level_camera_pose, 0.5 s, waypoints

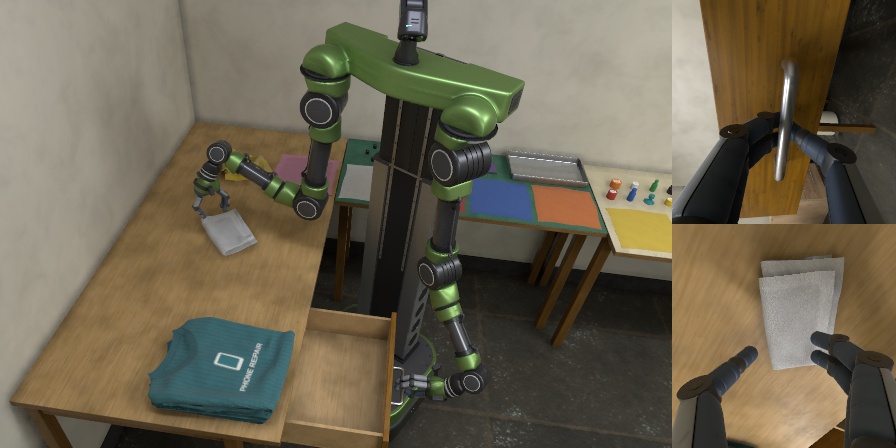R -379 1222 1473, 9 99 6, 82 -10 56, 58, tips 0 -38 145, 12 37 146, -12 37 147. L 267 1458 934, -99 10 13, 10 99 -1, 0, tips 0 6 144, 12 -1 145, -12 -1 144. Base. Camera 2113, 3 65 76, 100 -5 0
R405806618509599506582490556058t500500500i500500500m500500500 L567865483401510513510599499000t500500500i500500500m500500500 B500500500

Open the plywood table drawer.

R405808618510599507582488556056t500501500i500499500m500499500 L568864483401511513511599499000t500501500
